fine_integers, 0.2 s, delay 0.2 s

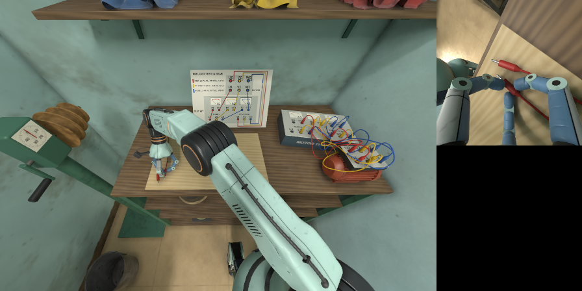R 350 450 916, -53 -2 -85, 85 4 -53, 18, tips 0 -17 132, 15 8 132, -14 8 132. Base. Camera 47 209 1521, 60 -1 -80, -1 -100 0
35012,44983,91614,-18645,-19550,5510,1758,0,-1683,13233,1489,837,13222,-1440,799,13238,0,0,0

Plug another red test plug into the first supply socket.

34999,45097,91314,-18642,-19545,5510,1140,0,-1589,13231,1134,709,13235,-1157,658,13274,12,-5,0
